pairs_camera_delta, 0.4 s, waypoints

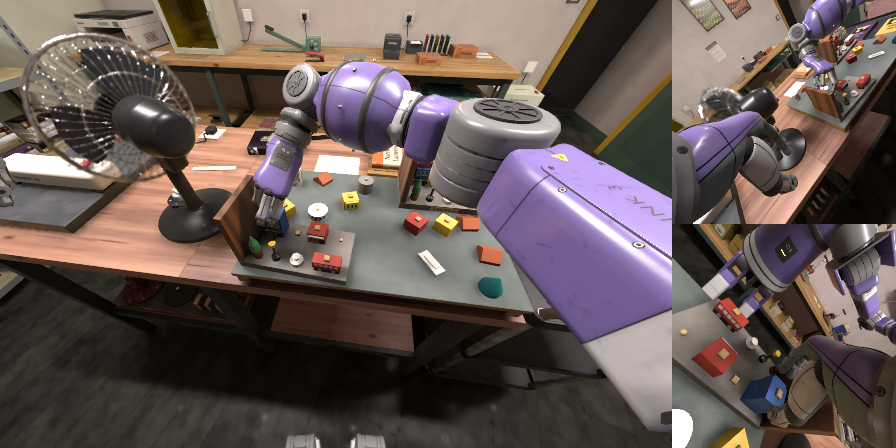R -128 -32 464, -38 55 74, -21 73 -65, 51, tips 15 14 124, 24 80 125, 6 80 125, -10 40 66. L -431 -21 263, 0 66 75, -49 66 -58, 29, tips 15 -24 124, 24 -68 125, 6 -70 125, -10 -40 66. Base. Head 0 49. Camera 467, 0 -66 -75

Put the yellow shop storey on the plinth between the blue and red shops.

R: position x=+159 y=-4 z=+10 rotation rx=-3.0 ry=+15.9 rz=+4.5 grip=-1 thumb thumb_x=+0 thumb_y=+1 thumb_z=+0 index index_x=+0 index_y=-1 index_z=+0 middle middle_x=+0 middle_y=-1 middle_z=+0 ring ring_x=+0 ring_y=+0 ring_z=+0 | L: position x=+0 y=+0 z=+0 grip=-1 thumb thumb_x=+0 thumb_y=+0 thumb_z=+0 index index_x=+0 index_y=+0 index_z=+0 middle middle_x=+0 middle_y=-1 middle_z=+0 ring ring_x=+0 ring_y=+0 ring_z=+0
